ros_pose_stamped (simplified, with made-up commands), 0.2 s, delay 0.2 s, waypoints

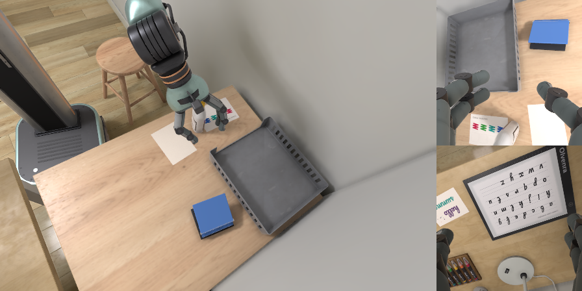R 545 -237 268, 0 0 -100, 0 100 0, 126, tips 0 -75 146, 12 74 147, -12 74 147. L 517 609 242, 42 37 -83, 18 -93 -33, 55, tips 0 41 146, 12 -30 147, -12 -30 147. Camera 764 474 732, -36 26 -89, 32 94 15
right_pose: {position: {x: 0.5447, y: -0.2367, z: 0.2676}, orientation: {x: 0.000, y: -1.000, z: 0.001, w: 0.001}}
right_gripper: {position: 0.1261}
right_thumb: {thumb_x: 0.0000, thumb_y: -0.0749, thumb_z: 0.1456}
right_index: {index_x: 0.0115, index_y: 0.0736, index_z: 0.1468}
right_middle: {middle_x: -0.0115, middle_y: 0.0736, middle_z: 0.1467}
left_pose: {position: {x: 0.5172, y: 0.6087, z: 0.2418}, orientation: {x: -0.955, y: -0.048, z: -0.227, w: 0.185}}
left_gripper: {position: 0.0546}
left_thumb: {thumb_x: 0.0000, thumb_y: 0.0413, thumb_z: 0.1461}
left_index: {index_x: 0.0115, index_y: -0.0304, index_z: 0.1470}
left_middle: {middle_x: -0.0115, middle_y: -0.0304, middle_z: 0.1470}

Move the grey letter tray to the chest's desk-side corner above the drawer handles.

right_pose: {position: {x: 0.5444, y: -0.2367, z: 0.2674}, orientation: {x: 0.000, y: -1.000, z: 0.001, w: 0.000}}
left_pose: {position: {x: 0.5528, y: 0.6383, z: 0.2408}, orientation: {x: -0.924, y: -0.061, z: -0.294, w: 0.235}}
left_gripper: {position: 0.0312}
left_thumb: {thumb_x: 0.0000, thumb_y: 0.0239, thumb_z: 0.1431}
left_index: {index_x: 0.0115, index_y: -0.0179, index_z: 0.1440}
left_middle: {middle_x: -0.0115, middle_y: -0.0179, middle_z: 0.1440}
